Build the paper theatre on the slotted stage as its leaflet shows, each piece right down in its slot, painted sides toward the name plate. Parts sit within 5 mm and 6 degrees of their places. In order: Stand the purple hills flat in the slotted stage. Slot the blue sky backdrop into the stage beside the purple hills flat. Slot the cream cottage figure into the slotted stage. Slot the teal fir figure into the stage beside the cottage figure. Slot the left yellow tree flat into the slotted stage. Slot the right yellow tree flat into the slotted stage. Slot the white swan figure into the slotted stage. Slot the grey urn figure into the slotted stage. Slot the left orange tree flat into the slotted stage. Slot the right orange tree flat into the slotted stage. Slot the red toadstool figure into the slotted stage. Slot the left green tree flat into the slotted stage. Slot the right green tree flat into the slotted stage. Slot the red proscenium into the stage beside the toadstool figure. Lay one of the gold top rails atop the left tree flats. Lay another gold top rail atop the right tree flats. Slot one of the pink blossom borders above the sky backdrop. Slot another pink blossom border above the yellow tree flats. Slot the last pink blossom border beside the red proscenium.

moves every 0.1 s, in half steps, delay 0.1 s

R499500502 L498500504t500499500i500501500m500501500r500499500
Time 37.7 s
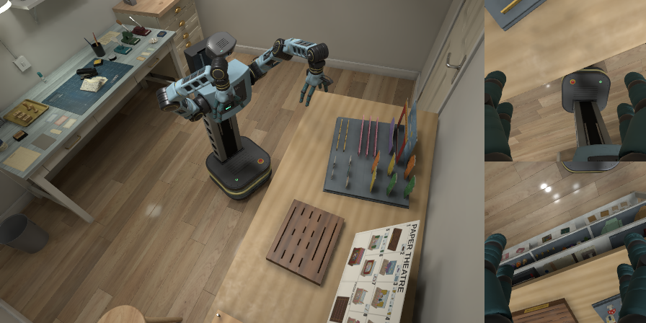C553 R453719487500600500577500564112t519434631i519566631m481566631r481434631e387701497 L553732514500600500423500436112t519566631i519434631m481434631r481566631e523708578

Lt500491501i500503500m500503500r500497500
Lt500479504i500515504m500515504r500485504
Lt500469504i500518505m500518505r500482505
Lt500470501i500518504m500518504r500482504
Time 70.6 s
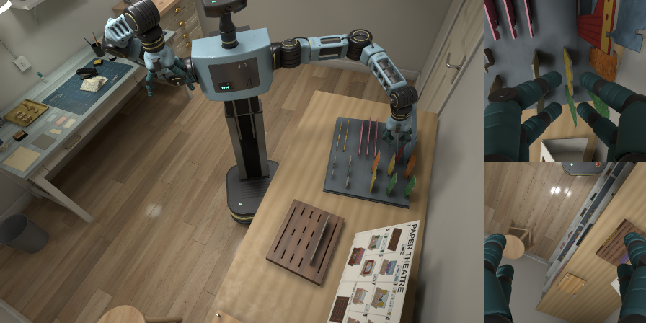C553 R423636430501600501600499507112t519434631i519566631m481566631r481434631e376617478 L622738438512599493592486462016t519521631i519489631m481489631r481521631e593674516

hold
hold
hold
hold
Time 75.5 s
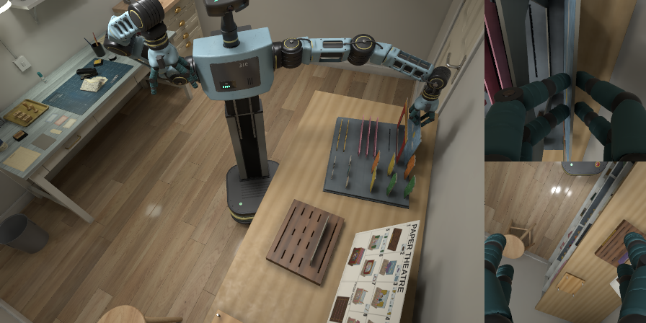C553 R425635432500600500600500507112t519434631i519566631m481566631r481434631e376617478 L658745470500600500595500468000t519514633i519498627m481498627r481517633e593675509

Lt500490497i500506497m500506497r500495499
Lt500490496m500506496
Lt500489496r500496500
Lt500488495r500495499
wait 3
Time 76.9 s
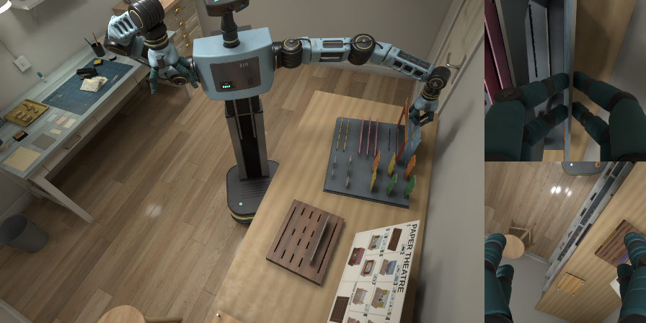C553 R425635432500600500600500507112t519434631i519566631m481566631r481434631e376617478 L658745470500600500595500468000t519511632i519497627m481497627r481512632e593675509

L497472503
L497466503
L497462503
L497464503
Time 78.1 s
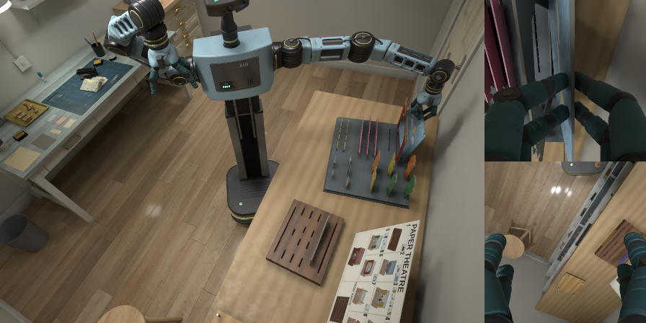C553 R425635431500600500600500507112t519434631i519566631m481566631r481434631e376617478 L658737470500600500595500468000t519510632i519497627m481498626r481513632e594674511

L518416514499502497500
L515394510499504497500
L506376502499504497500
L489368485499504497500
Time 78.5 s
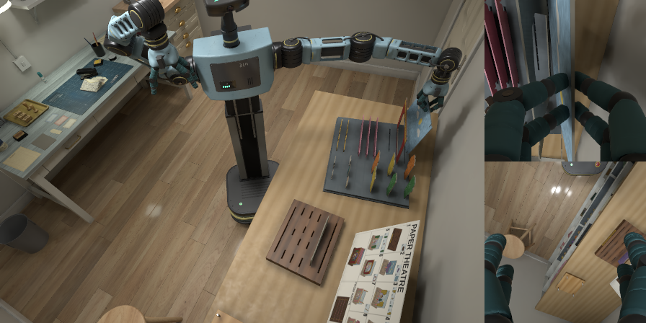C553 R425635432500600500600500507112t519434631i519566631m481566631r481434631e376617478 L662725472501600499595499468000t519510632i519497627m481498626r481513632e593672509

L470370468499504497500
L451378450499504497500
L436388440500504496500
L423400428500504496500
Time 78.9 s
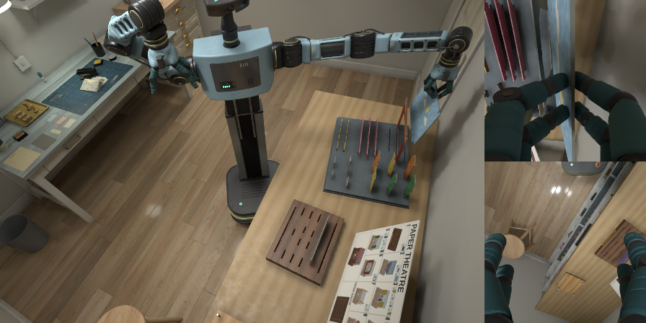C553 R425635431500600500600500507112t519434631i519566631m481566631r481434631e376617478 L659704468502600498594497465000t519510632i519497627m481498626r481513632e593668506

L417410423497506497500e497480486
L411420416497506497500e495480481
L405428414497506497500e495474476
L401436410497506497500e492472471
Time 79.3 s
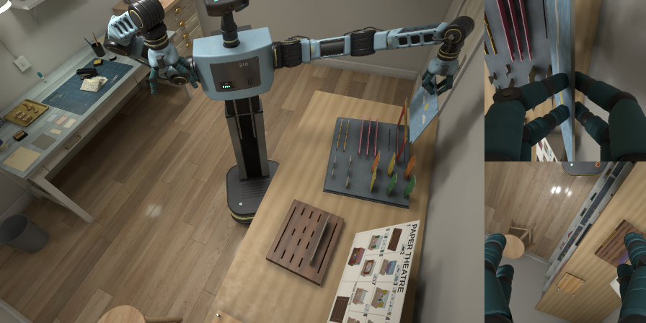C553 R425635432500600500600500507112t519434631i519566631m481566631r481434631e376617478 L647689455505600496593494463000t519510632i519497627m481498626r481513632e593665505

L397444409497506497500e490472466
L396454406496506498500e487472462
L394464405496506498500
L392476404496506498500
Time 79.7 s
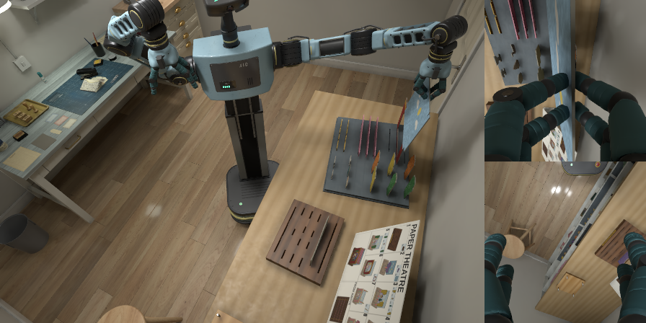C553 R425635431500600500600500507112t519434631i519566631m481566631r481434631e377617478 L631680440507600495591491460000t519510632i519497627m481498626r481513632e591661500

L390488404496508498500
L390504404495508496500
L390518404
L392536409495506496500
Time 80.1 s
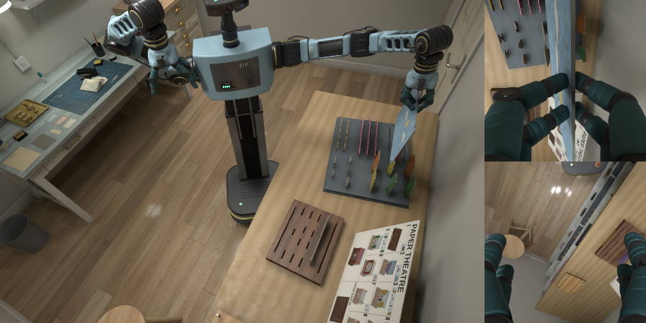C553 R425635431500600500600500507112t519434631i519566631m481566631r481434631e376617478 L614677424509599493589489457000t519510632i519497627m481498626r481513632e589658493

L395552412496506498500
L402568417496506498500
L406580423496506498500
L411590427494506498500
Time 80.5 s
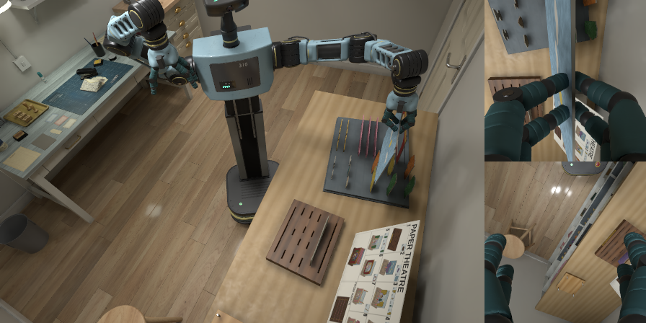C553 R425635431500600500600500507112t519434631i519566631m481566631r481434631e376617478 L598685409511599491588486454000t519510632i519497627m481498626r481513632e586659485

L416598431494506498500
L420604437494506498500
L423608441496506498500e475522455
L427610445496504498500
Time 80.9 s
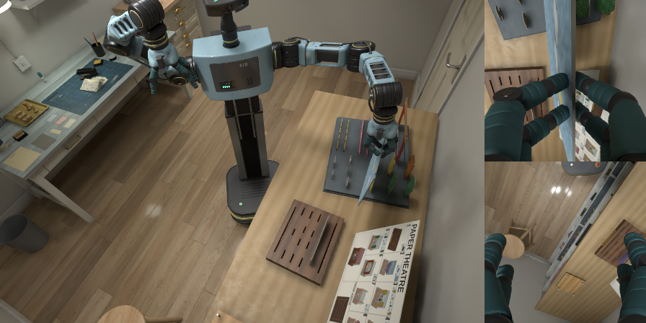C553 R425635431500600500600500507112t519434631i519566631m481566631r481434631e376617478 L585700397513599489586484452000t519510632i519497627m481498626r481513632e583662478

L432606449496504498500
L440598456
L450584463
L461564473498502499500
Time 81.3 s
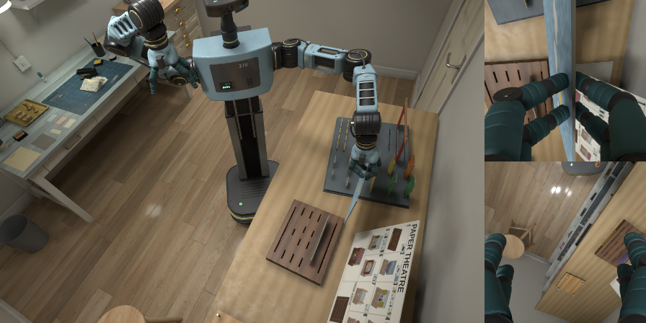C553 R425635431500600500600500507112t519434631i519566631m481566631r481434631e377617478 L574717388514598488585482450000t519510632i519497627m481498626r481513632e578666471

L473546482
L482528491
hold
hold
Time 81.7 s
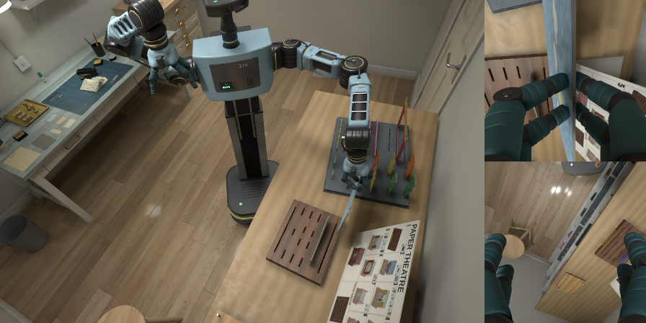C553 R425635431500600500600500507112t519434631i519566631m481566631r481434631e377617478 L569727384514598488584482449000t519510632i519497627m481498626r481513632e575669466

hold
hold
hold
hold
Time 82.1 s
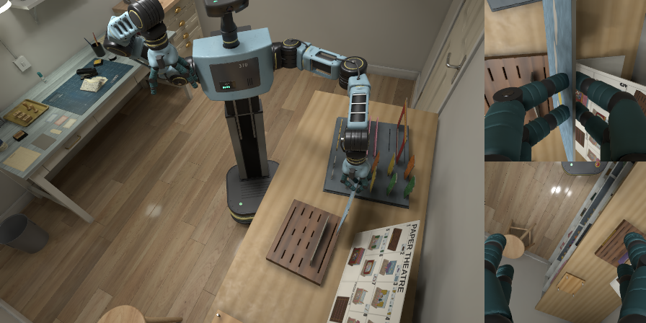C553 R425635432500600500600500507112t519434631i519566631m481566631r481434631e377617478 L569727383514598487584482449000t519510632i519497627m481498626r481513632e575670466

hold
L498498504
hold
hold
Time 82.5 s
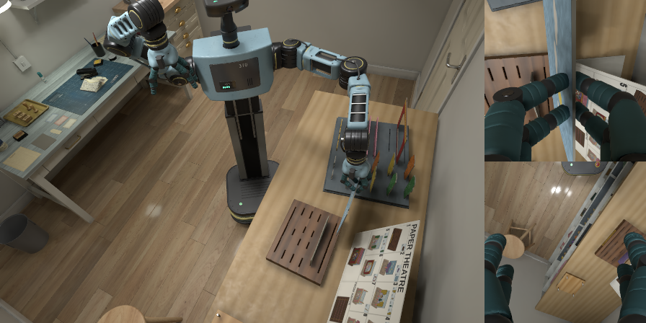C553 R425635431500600500600500507112t519434631i519566631m481566631r481434631e377617478 L569727383514598487584482449000t519510632i519497627m481498626r481513632e575670466

L499498502 B503497500
B511490500
B522480501
B532471501
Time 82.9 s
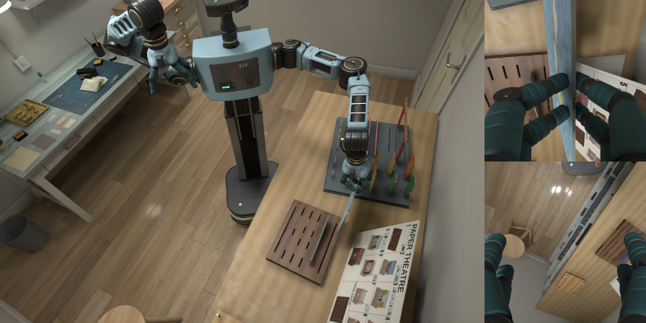C553 R425635431500600500600500507112t519434631i519566631m481566631r481434631e375617476 L568727382513598487584482449000t519510632i519497627m481498626r481513632e573670464

B539465501
B543462501
B542463502
B536467502
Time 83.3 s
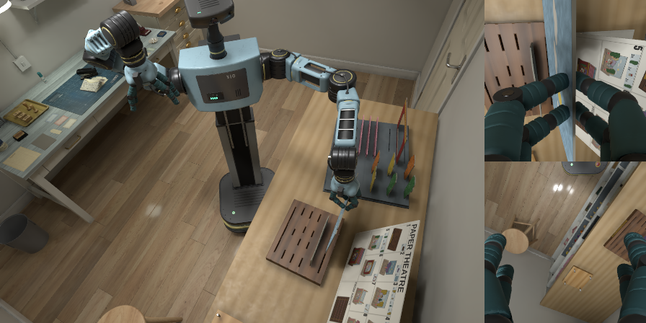C553 R410635412500600500600500507112t519434631i519566631m481566631r481434631e362618459 L554727364514598487584481450000t519510632i519497627m481498626r481513632e560670447

B528474501
R508494518 B518484500
hold
hold
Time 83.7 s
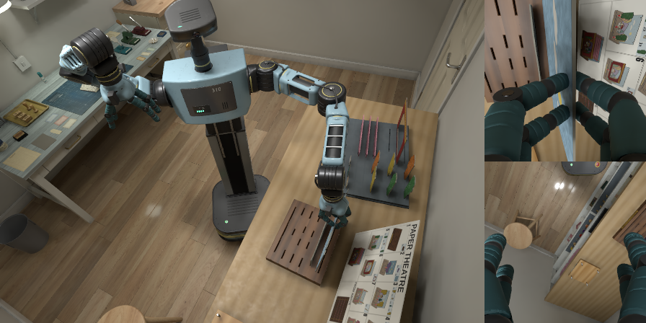C553 R400635398501600500600499508112t519434631i519566631m481566631r481434631e352617445 L544727351514598488585481450000t519510632i519497627m481498626r481513632e551669435

hold
hold
hold
hold
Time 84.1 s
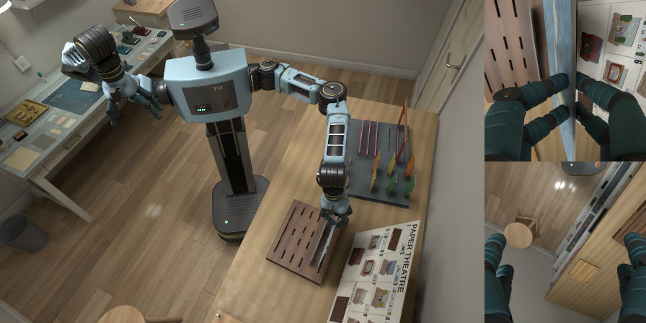C553 R402635400500600500600500508112t519434631i519566631m481566631r481434631e352617445 L546727353514598487585482450000t519510632i519497627m481498626r481513632e550670435

hold
L498496506498500499500
L501496507
hold
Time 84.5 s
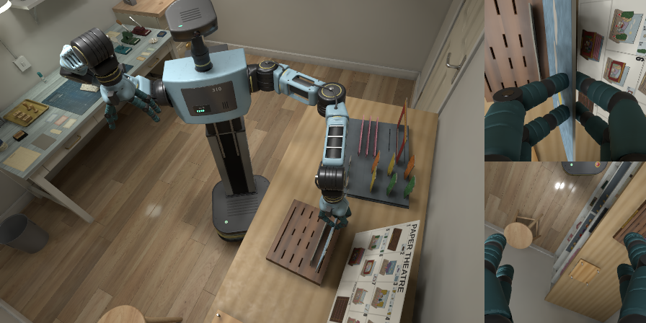C553 R400635398500600500600500508112t519434631i519566631m481566631r481434631e352617445 L545727351514598487585481450000t519510632i519497627m481498626r481513632e550670435

hold
hold
hold
L497510503
